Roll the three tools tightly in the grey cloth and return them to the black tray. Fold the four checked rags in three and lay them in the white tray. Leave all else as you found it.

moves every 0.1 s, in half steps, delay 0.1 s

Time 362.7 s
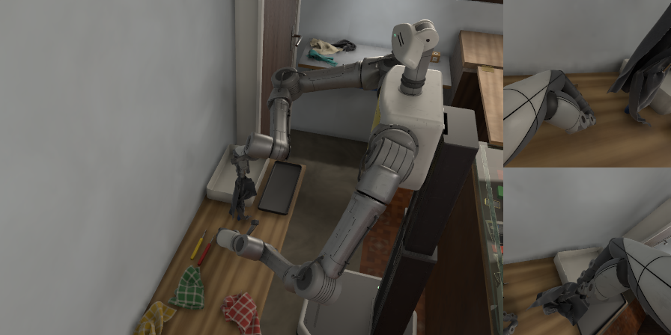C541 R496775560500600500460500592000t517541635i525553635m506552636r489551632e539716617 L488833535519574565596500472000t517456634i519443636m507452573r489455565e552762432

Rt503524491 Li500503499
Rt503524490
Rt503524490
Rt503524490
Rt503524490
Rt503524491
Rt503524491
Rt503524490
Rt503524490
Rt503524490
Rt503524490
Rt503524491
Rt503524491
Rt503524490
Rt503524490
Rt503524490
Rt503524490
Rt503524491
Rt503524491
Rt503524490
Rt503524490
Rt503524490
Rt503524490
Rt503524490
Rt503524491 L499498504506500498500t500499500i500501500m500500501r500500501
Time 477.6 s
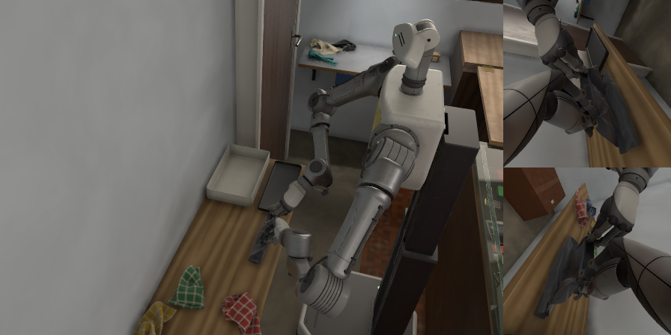C541 R529815548438577516460488409000t517543635i526553635m506552636r489551632e580754646 L519815516439576520484513402000t517457635i526445635m507446636r488449632e550735408

Rt503524491 Lt502478492
Rt503524491 Lt502478491
R504500501501500502500t503524490 L504498501t502479491
R510508497502500506500t503524490 L510506499501500504500t502479491
R519516495503500510500t503524490 L520516497503500510500t502479491
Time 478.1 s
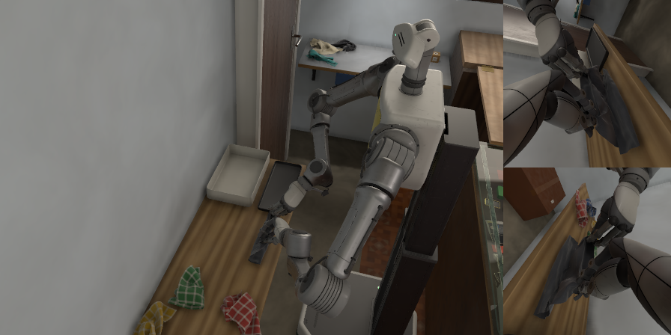C541 R529815548437576517461487409000t517543635i526553635m506552636r489551632e580754646 L519815516438576520484513402000t517457635i526445635m507446636r488449632e550735408

R528522495503500512500t503524491 L528522495504500514500t502478492
R531526494504500514500t503524491 L529526492504500514500t502478492e531528500
R528528495504500514500t503524491 L528528495503500512500t502478492
R520528497503500512500t503524490 L522528496503502512500t502479491
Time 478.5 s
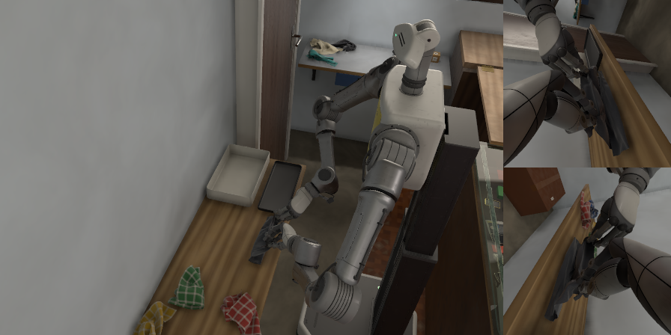C541 R534821546431570519462486409000t517543635i527553635m506552636r489551632e585760643 L524821514432569522483514403000t517457635i526445635m507446636r488449632e557741407

R514528498503500510500t503524490e511516487 L514528498503502510500t502479491
R512528499502500508500t503524490 L512528499502500506500t502479491
R510528497502500506500t503524490 L510526497499500504500t502479491
R510528497501500504500t503524491 L510526497499500504500t502479492
